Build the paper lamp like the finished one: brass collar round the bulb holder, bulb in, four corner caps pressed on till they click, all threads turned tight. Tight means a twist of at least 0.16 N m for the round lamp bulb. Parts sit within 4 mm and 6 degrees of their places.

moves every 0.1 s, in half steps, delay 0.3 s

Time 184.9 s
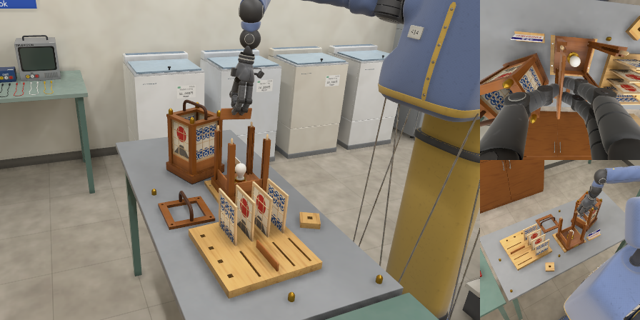C525 R499625633485598490540497409000t500489676i515512677m485512677e532511743

R504500498
R504496498
hold
hold
hold
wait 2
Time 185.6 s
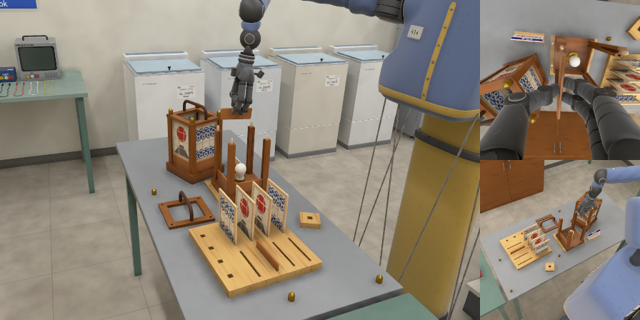C525 R499624633485598490540497409000t500489676i515512677m485512677e532511743

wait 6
R502498498
R502502498
R504496500
hold
hold
hold
hold
hold
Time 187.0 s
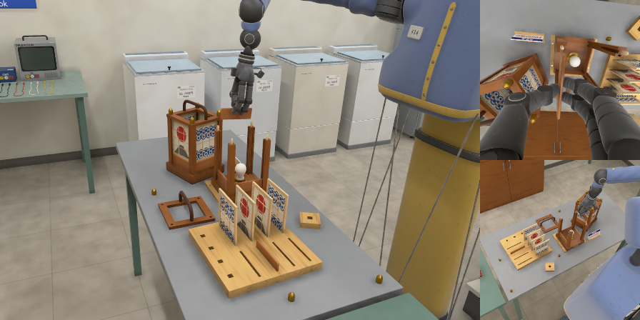C525 R499624633485598490540497409000t500489676i515512677m485512677e532511743

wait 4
Rm500481491
hold
hold
R502488498498500500500
R500478498496500498500
hold
R502498500498500498500
R502510498
R502512498
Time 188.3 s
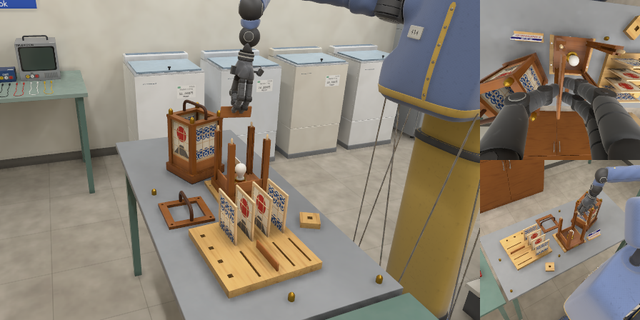C525 R499622633486598488540495409000t500489676i515512677m485511677e533511745

R504506498
hold
hold
hold
hold
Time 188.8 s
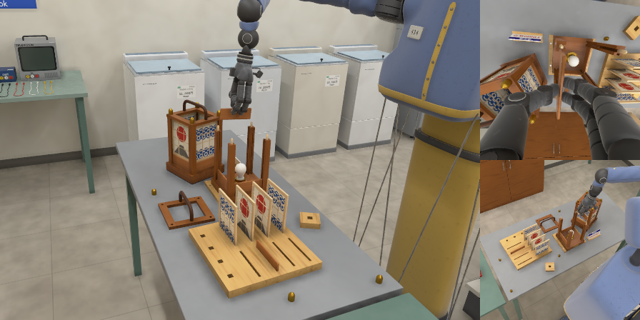C525 R499625633487598488540494409000t500489676i515512677m485511677e533512745

hold
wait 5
R504500498
R504496498
hold
hold
